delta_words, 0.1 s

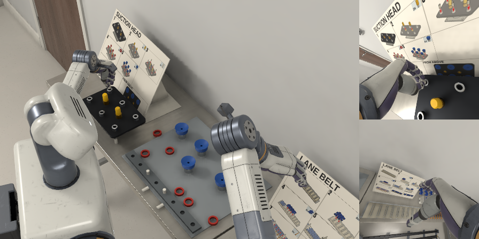R 180 926 737, 0 100 0, 96 0 28, 96, tips 15 -12 123, 21 106 124, 4 106 125, -13 107 122, -28 104 102. L -323 1340 1575, 1 100 2, -35 2 -94, 3, tips 15 -37 123, 24 -55 125, 6 -55 125, -10 -42 56, -22 -42 51. Base. Camera 1445, -2 70 71, 100 3 0

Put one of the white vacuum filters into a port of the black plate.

R right 0t500500500 L left 1 down 5 tipaway 2 tipright 1 close 3t501492498i499506498m499504498r500499499l500500500 B500500500
